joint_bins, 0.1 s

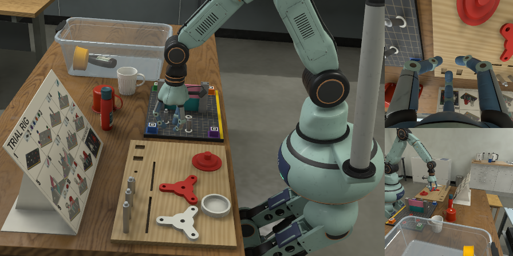R joints 0 17 114 0 39 -65, 416 1 116, 0 0 -100, 41 91 0, 30, tips 0 -23 146, 20 12 146, -20 12 146. Torso joints 204. Base. Camera 416 1236 862, -5 -85 -52, -100 0 8

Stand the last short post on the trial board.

118 133 119 125 133 136 54 128 128 128 128 128 128 128 128 128 128 128 128 128
